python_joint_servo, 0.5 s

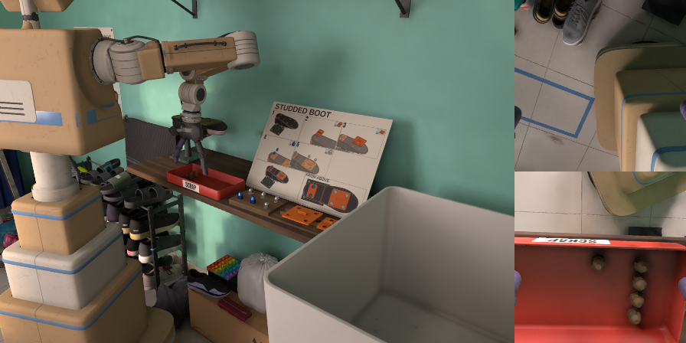R joints 105 62 -121 138 -70 -5 98, 235 -331 826, -6 7 -100, 43 90 3, 126, tips 0 -74 146, 0 74 147. L joints 3 17 -35 120 35 -115 94, 272 218 727, 0 0 -100, 0 -100 0, 126, tips 0 75 146, 0 -74 147. Torso joints 459. Base. Camera -911 -860 1269, 91 24 -35, 25 -97 0
right.servo_j([1.840, 1.085, -2.112, 2.406, -1.220, -0.087, 1.705])
right.gripper.move(0.126)
right.move_thumb(0.000, -0.074, 0.146)
right.move_index(0.000, 0.074, 0.147)
left.servo_j([0.053, 0.288, -0.617, 2.092, 0.608, -2.011, 1.642])
left.gripper.move(0.126)
left.move_thumb(0.000, 0.075, 0.146)
left.move_index(0.000, -0.074, 0.147)
torso.move(0.459)
base.move(0.000, 0.000, 0.000)

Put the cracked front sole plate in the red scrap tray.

right.servo_j([2.070, 1.095, -2.026, 2.431, -1.296, 0.154, 1.483])
right.gripper.move(0.093)
right.move_thumb(0.000, -0.056, 0.146)
right.move_index(0.000, 0.051, 0.147)
left.servo_j([0.049, 0.285, -0.614, 2.085, 0.610, -2.002, 1.635])
torso.move(0.461)
